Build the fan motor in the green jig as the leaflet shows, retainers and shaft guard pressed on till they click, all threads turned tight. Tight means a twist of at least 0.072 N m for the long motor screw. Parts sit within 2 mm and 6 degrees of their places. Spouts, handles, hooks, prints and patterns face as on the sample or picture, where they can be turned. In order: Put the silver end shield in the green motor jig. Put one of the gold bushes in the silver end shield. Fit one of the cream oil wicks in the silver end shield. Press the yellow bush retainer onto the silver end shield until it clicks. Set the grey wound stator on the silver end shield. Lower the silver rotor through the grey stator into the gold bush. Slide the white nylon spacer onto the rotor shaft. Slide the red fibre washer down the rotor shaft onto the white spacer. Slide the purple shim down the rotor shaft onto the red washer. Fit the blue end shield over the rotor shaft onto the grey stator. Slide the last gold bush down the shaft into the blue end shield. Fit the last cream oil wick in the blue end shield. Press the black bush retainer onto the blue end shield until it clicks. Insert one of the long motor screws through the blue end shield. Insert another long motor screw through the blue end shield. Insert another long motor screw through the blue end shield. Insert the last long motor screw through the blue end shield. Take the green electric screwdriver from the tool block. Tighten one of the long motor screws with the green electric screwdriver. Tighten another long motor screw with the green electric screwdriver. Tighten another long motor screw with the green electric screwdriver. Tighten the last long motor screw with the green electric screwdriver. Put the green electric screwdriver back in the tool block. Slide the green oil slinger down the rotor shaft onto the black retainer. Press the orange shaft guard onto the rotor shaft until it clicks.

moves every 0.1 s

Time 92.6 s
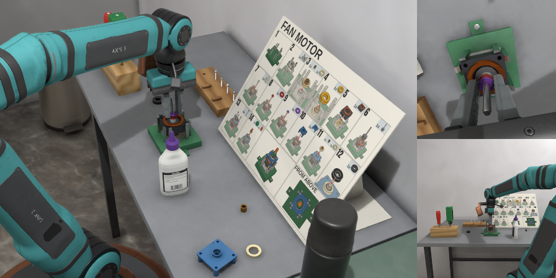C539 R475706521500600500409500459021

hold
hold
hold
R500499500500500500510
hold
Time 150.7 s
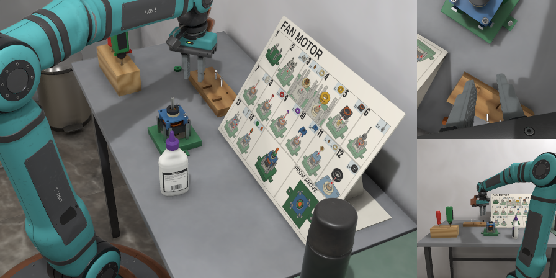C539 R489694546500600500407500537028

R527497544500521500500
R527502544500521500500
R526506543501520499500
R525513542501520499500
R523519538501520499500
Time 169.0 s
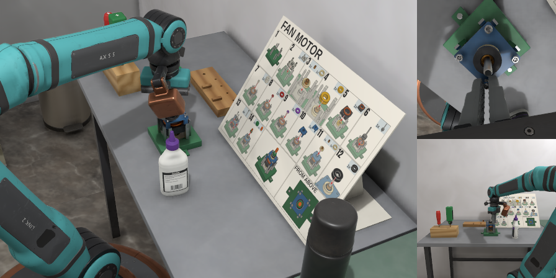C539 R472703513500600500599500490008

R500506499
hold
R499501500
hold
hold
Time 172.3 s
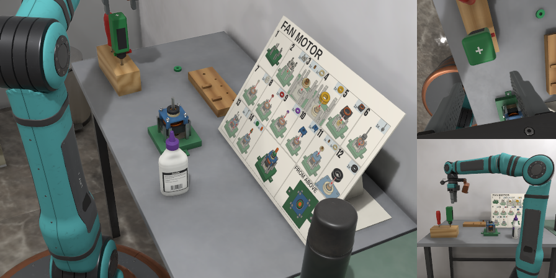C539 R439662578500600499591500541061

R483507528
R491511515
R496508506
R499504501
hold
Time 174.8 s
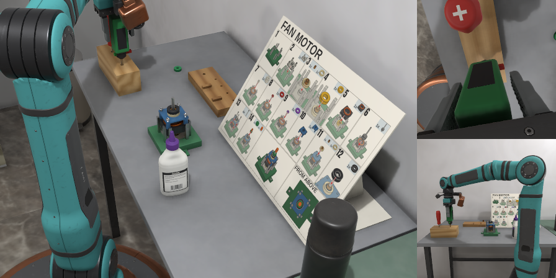C539 R435687587500600500588500547061

hold
R500499498500500500467
hold
hold
hold
hold
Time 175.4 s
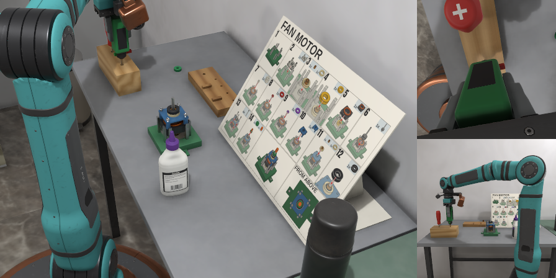C539 R435687586500600500588500547042

hold
R500492499
R500484499
R500475499
R500470499
R500463499
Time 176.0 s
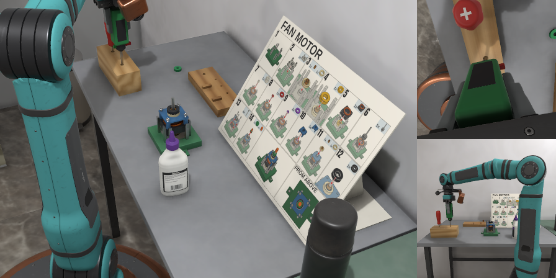C539 R435680586500600500588500547042

R500457498
R503456492
R507462483
R515470468
R522477456
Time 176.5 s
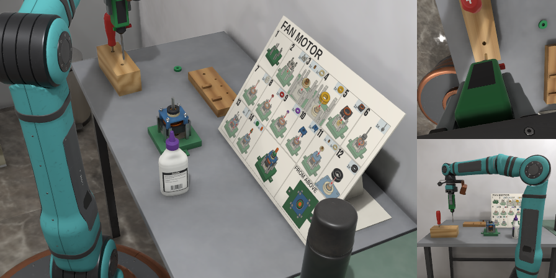C539 R438664580500600500588500547042

R527482446500501500500
R529485441500502500500
R530488439500502500500
R531489438500502500500
R531491438
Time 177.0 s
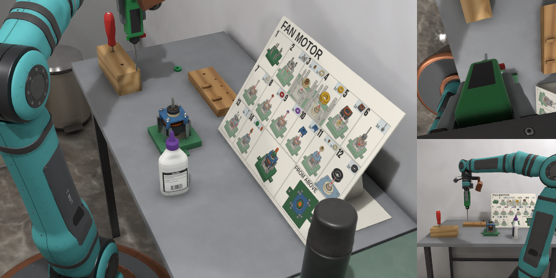C539 R451659554499600501590500545042

R531492438499502499500
R530494438499502499500
R530496438
R530498438500502500500
R530500439
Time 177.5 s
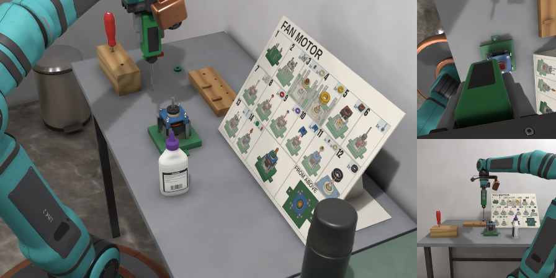C539 R464657527499600501591501542042

R528503444500502499500
R524506452
R517510466
R510512480
R504510491
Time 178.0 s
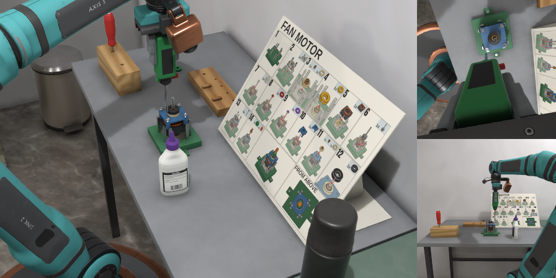C539 R473662511500600501591500541042

hold
R500500499
hold
R500498500
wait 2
R499498500
R499498501
hold
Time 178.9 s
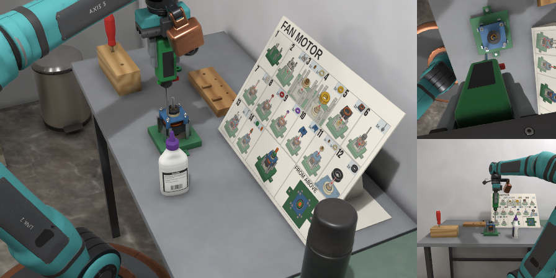C539 R473662511500600500591500541042

hold
hold
R498503499
R498507498
R498509498
R499509499
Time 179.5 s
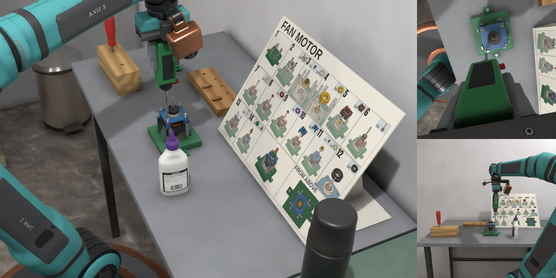C539 R473665510500600500591500541042

R499508500
R499507500
hold
R499501499
hold
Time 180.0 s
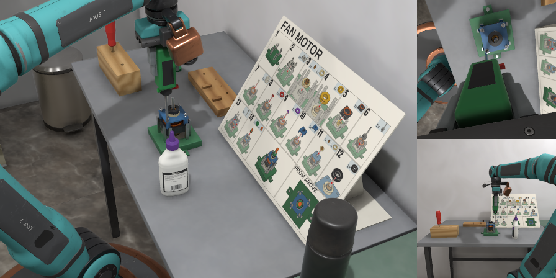C539 R472668510500600500591500541042

hold
hold
hold
R500499500
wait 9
R499499499
hold
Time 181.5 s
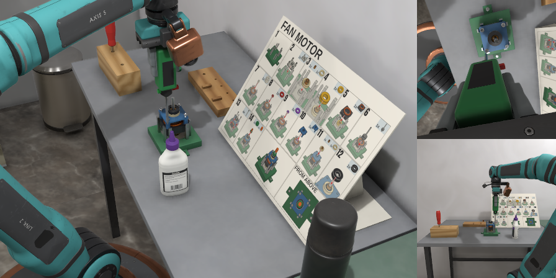C539 R473668510500600500591500541042

hold
hold
hold
hold
hold
hold
hold
R499499500
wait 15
R500499500
hold
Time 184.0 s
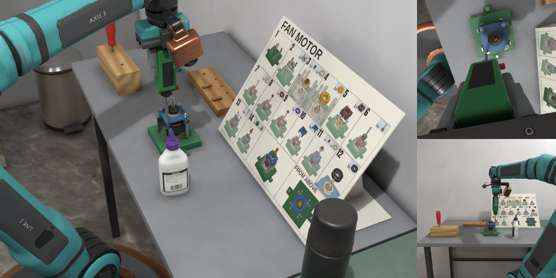C539 R473669510500600500591500541042

hold
hold
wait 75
R499490499
R499483500
R500480504
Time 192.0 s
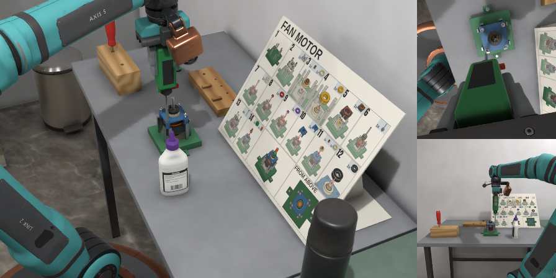C539 R472667510500600500591500541042

R500483507
R501489507
hold
hold
hold
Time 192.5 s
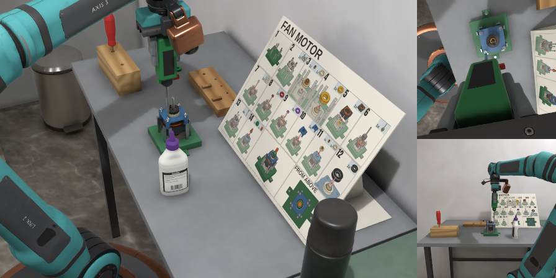C539 R473663513500600500591500541042

R498502499
R497505499
R497508499
R498508499
R499508499
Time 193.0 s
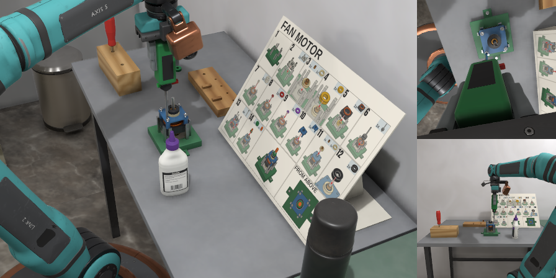C539 R472666513500600500591500541042

R500506499
R500505499
hold
hold
hold
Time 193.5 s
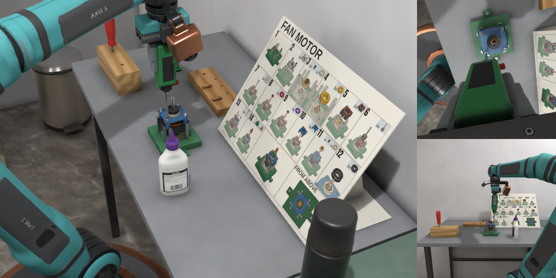C539 R472667512500600501591499541042

R499504500
hold
hold
hold
hold
